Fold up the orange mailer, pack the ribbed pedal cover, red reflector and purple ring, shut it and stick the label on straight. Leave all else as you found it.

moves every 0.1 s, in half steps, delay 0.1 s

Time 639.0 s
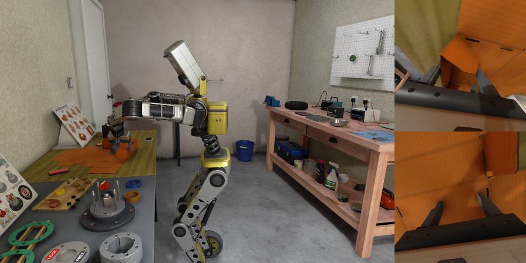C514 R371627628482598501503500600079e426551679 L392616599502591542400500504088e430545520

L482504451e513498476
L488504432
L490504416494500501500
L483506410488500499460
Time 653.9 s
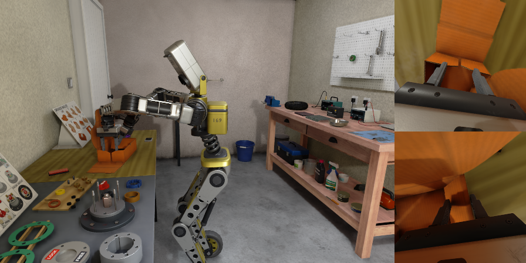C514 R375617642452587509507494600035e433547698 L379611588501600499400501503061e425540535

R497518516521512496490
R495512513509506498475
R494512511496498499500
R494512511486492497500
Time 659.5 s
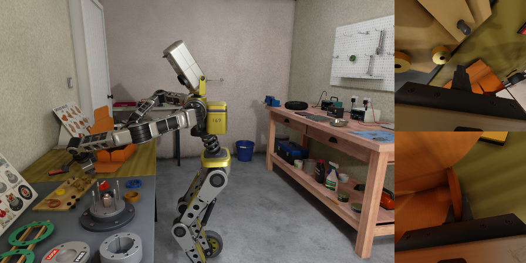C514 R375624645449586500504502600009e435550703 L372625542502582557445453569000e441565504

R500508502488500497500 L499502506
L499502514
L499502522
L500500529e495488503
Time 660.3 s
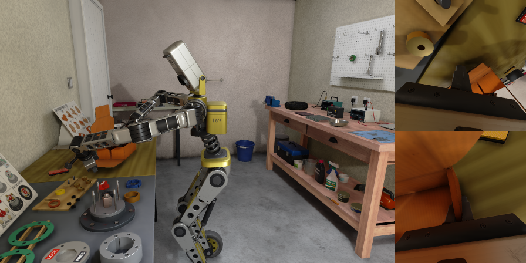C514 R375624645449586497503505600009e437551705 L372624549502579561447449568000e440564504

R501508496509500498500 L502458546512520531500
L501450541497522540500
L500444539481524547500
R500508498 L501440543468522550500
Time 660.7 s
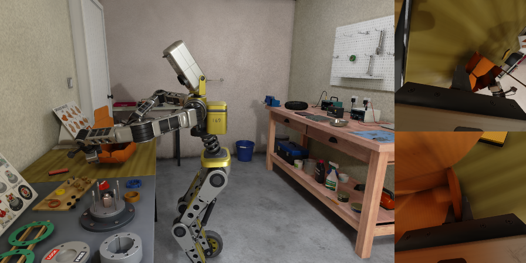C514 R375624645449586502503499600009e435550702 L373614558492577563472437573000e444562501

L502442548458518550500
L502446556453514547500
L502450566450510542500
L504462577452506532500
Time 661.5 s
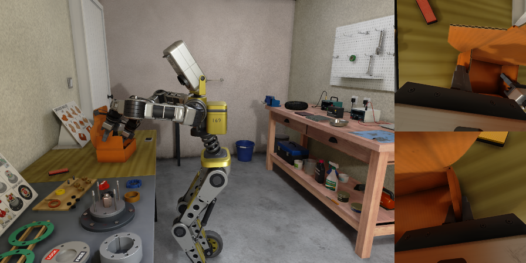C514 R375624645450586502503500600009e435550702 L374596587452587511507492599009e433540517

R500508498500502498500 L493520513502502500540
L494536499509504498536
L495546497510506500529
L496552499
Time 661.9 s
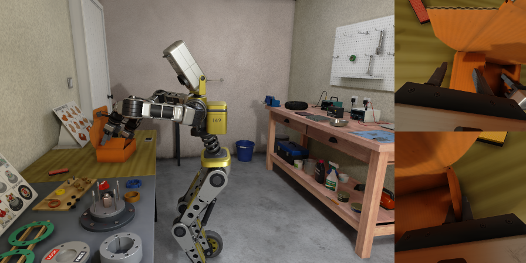C514 R375624645450586502504500600009e435550702 L373601588452587513509490599074e432542518

L499552506500500498496
L501550515494496499500
L502544519490494500484
L502540511484492500500
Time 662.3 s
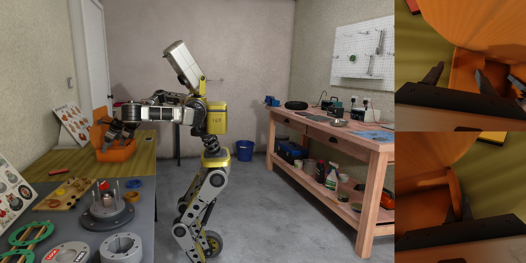C514 R375624645450586502504500600009e435550702 L373610591452587513509490599061e430547519

L502538500480490500488
L502536490476488499500
L502526482473486500487
L500518482473486500500
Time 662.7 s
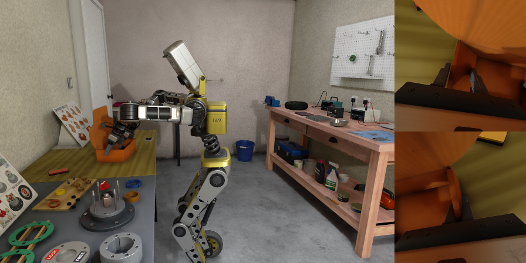C514 R375624645450587502504500600009e435550702 L373617590451587495500505600036e426548527

L501516486480488500490
L501510488492494498474
L498510489505502497500
L498510491515510497500
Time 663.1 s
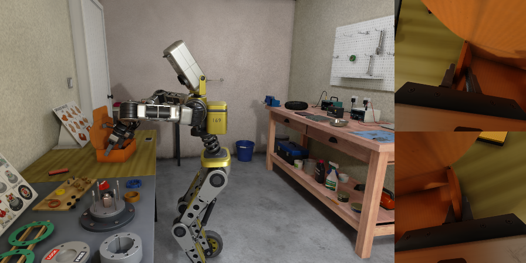C514 R375624645450587502504500600009e435550702 L373618588450586487495513599025e424547532

L497510493521514496500
L498510498513510495500
hold
hold
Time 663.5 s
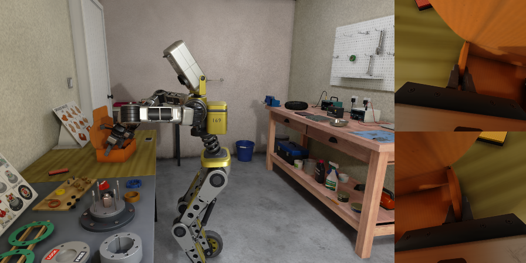C514 R375624645450587502504500600009e435550702 L373617587450586502504499600009e428549523

R500508498500500498506 L497520497498498498506
L497532497500500500500
L496540499500500500500
L498532502
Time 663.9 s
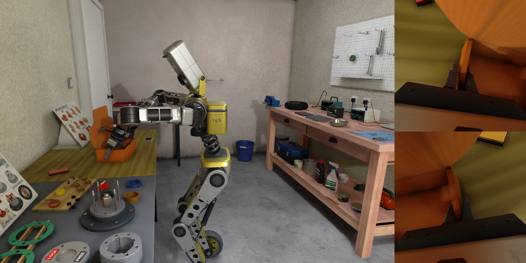C514 R375624645450587503504499600009e435550702 L373622587450586502504500600015e428551523

L500516502
L500502500500500500496
L500498500
L498498498500500500497
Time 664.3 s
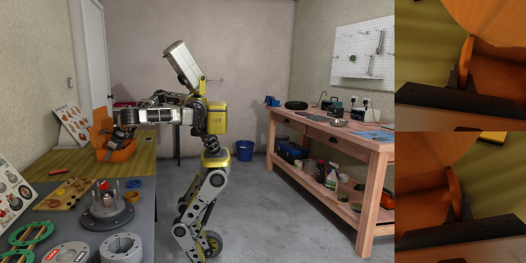C514 R375624645450587502504499600009e435550702 L373624587450587502504500600012e427553524

R498514498
R497520497 L498502500500498502497
R497524497 L498510500
R497530497 L498520500500500502500e496504507
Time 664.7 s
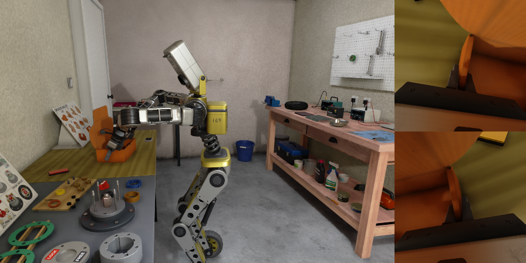C514 R375624645450587502504499600009e434550702 L373624587450587502503500600009e427553524

R497534497 L498530500
R497536497 L498538500
L498544500
R497538497 L498546500
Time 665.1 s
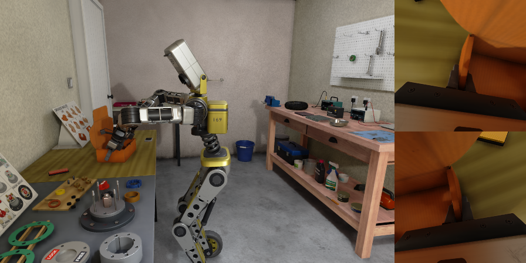C514 R375624645450587502504499600009e434550701 L373624587450587502503500600009e427552524

hold
L498546500
hold
hold
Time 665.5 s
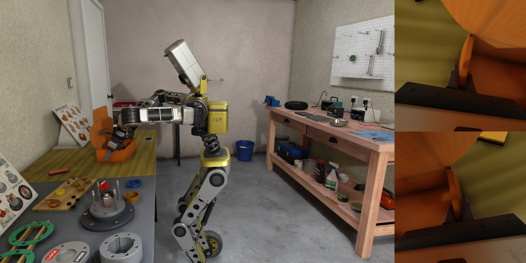C514 R375624645450587502504499600009e434550701 L373624587449586501503500600009e427552524

L498528500500500498506
L498514500
L496502499
L494496501501500504496
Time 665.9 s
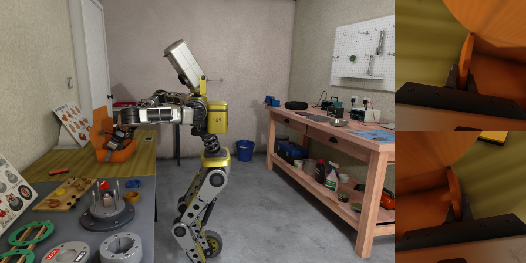C514 R375624645450587502504499600009e434550701 L373625587451587502503500600015e427552524

L496494501
L496496501500500502497
hold
L494506501
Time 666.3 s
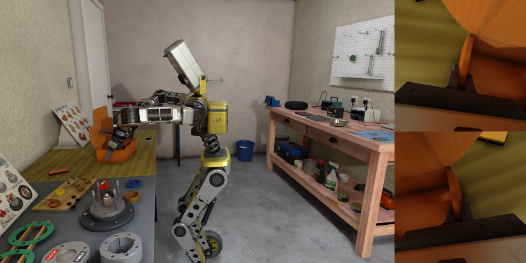C514 R375624645450587502504500600009e434550702 L373624587450587502503500600010e427552524

L494514501
L496522501500500500497
L496532501500500500506
L496542499
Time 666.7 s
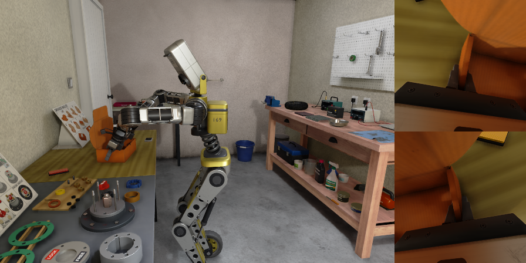C514 R375624645450587502504499600009e434550701 L373624587450586502503500600009e427552524

L494546499
L496548499
hold
hold
R497538497498500498536 L496546499501500496535
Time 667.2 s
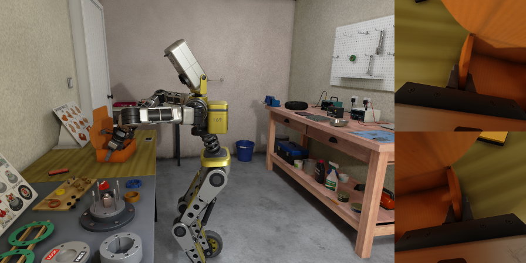C514 R375624645450587502504499600009e434550701 L373624587448586501503500600010e427553524

hold
R496534499500500500500
hold
R494504501 L495520497
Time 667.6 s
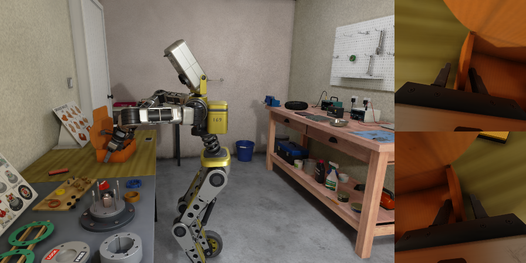C514 R375625644451587501503501600045e434551701 L373625587451587502504499600045e427553524

R494452501 L493482496
R492398500 L493444496
R498368498 L496414501
R502396498 L500408500
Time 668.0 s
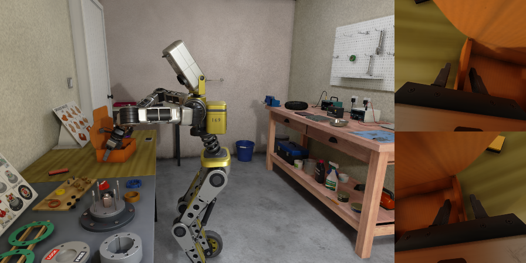C514 R374615644451587502504500600045e436545703 L372620587451587502503500600045e428550523

R500452500 L498410500
L500432500
L500468500
hold
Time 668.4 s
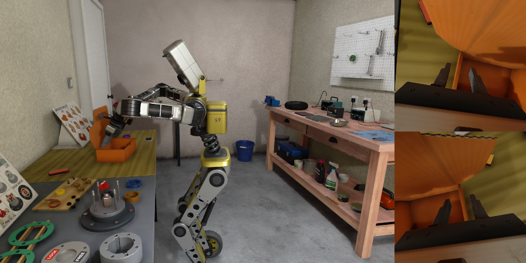C514 R374601644451587502504500600045e438539704 L373602587450587502503500600045e430541522

L500502500
R500502500
L500502500
hold
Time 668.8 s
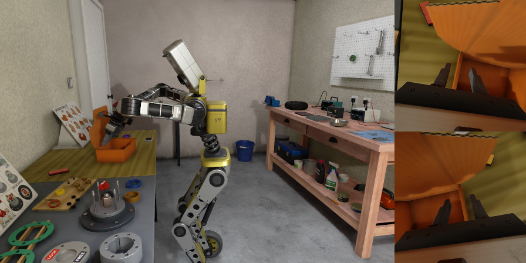C514 R374601644450587502504500600045e438539704 L373601587450587502503500600045e430541521

R502498500
R504498501
hold
hold
hold
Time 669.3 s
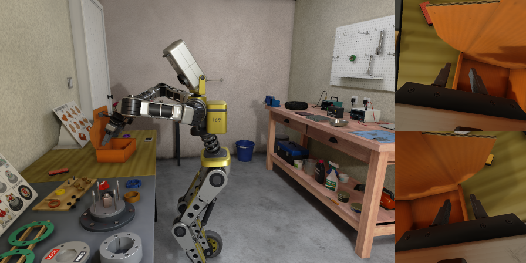C514 R375601644450587502504500600045e438539704 L373601587450587502503500600045e430541521

B499500497
B497500488
B494500476
R502500502 L502500502 B492500464
B489501453
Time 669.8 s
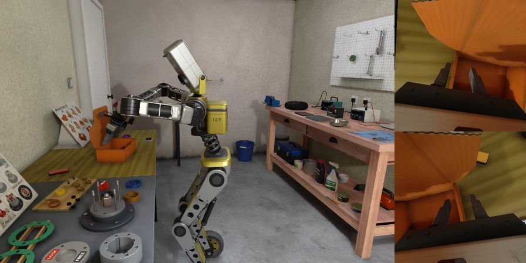C514 R377601649451587504507500600045e442539706 L373601592450587504507500600045e428541524

L500500502 B486501443
R502500502 L500500502 B484501436
R502500502 B483501429
L502500502 B482501425
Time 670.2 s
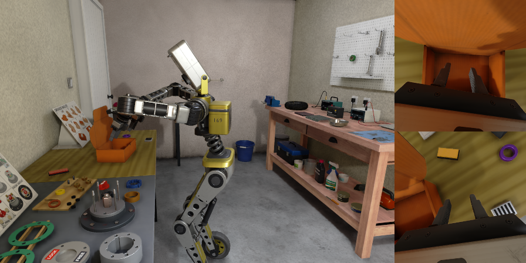C514 R391601669452587512523500597045e465539716 L378601614451587511523500597045e421541538

B482501422
B481501421
B481502422
B482502425
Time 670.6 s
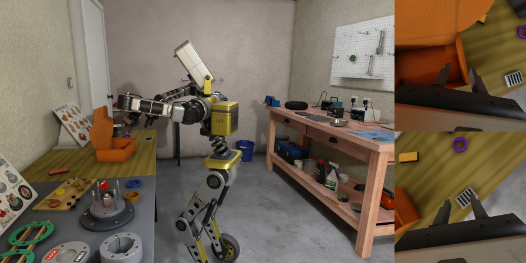C514 R415601694456587522545500589045e498539722 L390601643455587522544500590045e414541560

B484501430
B485501437
B487501446
L498500498 B489500455
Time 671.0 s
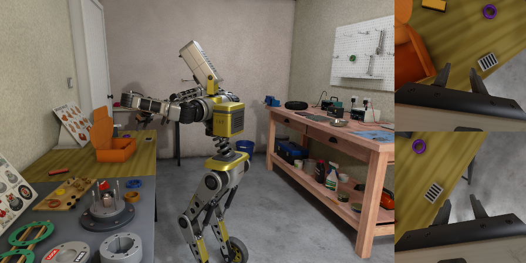C514 R442601711461587531563500578045e529539721 L407601666461587531562500578045e413541580

B492500466
R498502500 B495500477
B498500490
R496500499 L497502497
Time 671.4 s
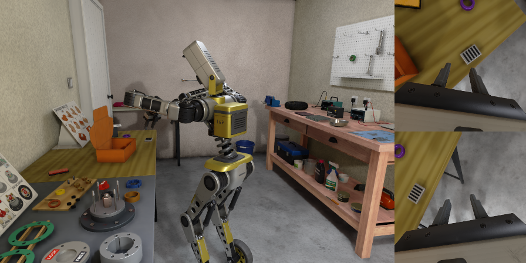C514 R458601717465587535571500571045e545539718 L417601677464587535570500571045e414541590

hold
hold
hold
L476462470500490498500
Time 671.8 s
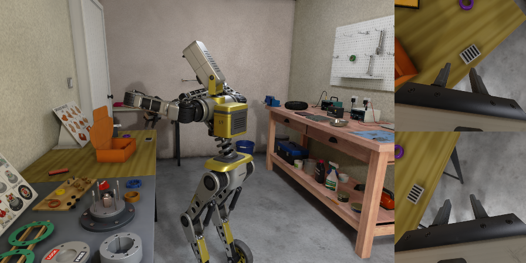C514 R457601717465587535571500571045e545539718 L417601676465587535571500571045e414541590

L452424438500480498500
L441406424500476498500
L443408424499476496500
L443408426499474496500
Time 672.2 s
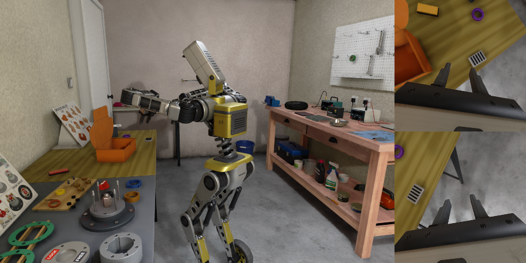C514 R457601717465587535571500571045e545539718 L409588666462587532562499579045e413536579

L441408424498474498500
L441408424498476498500
L443410426499476496500
L443410426499474496500e512474462
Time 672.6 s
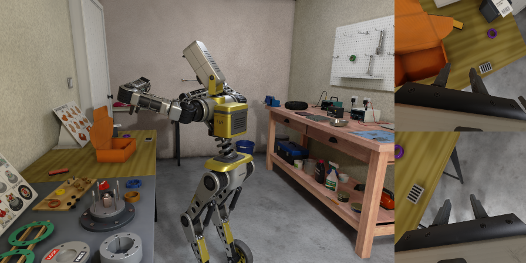C514 R458601717465587535571500571045e545539718 L397568650459588524547498588045e414531566

L443410426498474498527e515472469
L444408426498476498500
L444410426498476498500
L443408426498474498500
